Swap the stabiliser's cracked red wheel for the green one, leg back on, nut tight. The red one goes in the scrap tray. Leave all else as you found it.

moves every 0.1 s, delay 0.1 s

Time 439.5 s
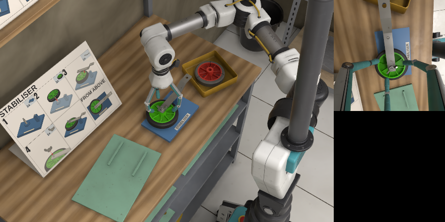C555 R495851504500600500535500406072t500459699i535527699m463518699e570779551

R502479497501489502500
R513466494503495507500
R526457490504499512500
R538452487506500518500e548474514
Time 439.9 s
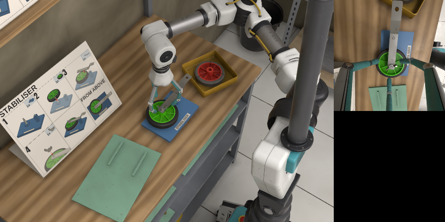C555 R496845503497600501547503412070t500459700i536521699m464520699e573775553

R545453484507500522500e554475513
R547456483508500523500
R546461483508500523500
R538469486506500518500
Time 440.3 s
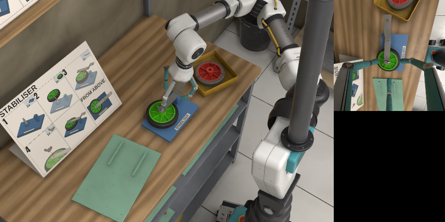C555 R508830499474596509544520412070t500459700i536521699m464520699e589768556

R528478490504500513500
R518485493503500508500
R510491495
R505495496501500502500
